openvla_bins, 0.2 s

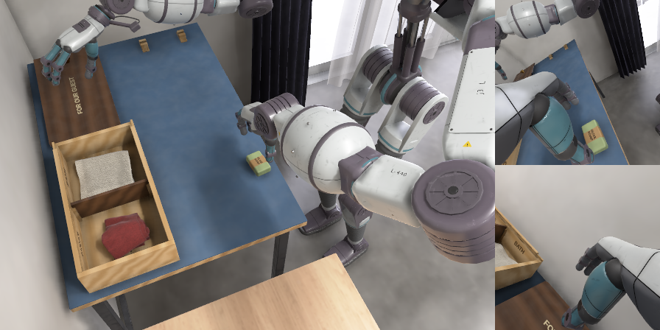R -496 -253 1265, -35 76 55, -60 27 -76, 88, tips 21 3 154, 30 112 155, 5 112 155. L 31 -63 1207, 0 59 81, 48 70 -52, 93, tips 21 -1 153, 30 -114 155, 6 -114 154. Camera 1038, 0 -59 -80

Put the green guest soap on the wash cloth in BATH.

128 128 128 128 128 128 189 128 128 128 128 128 128 128 128 128 128 128 128 128 128 128 197 128 128 128 128 128 128 128 128 128
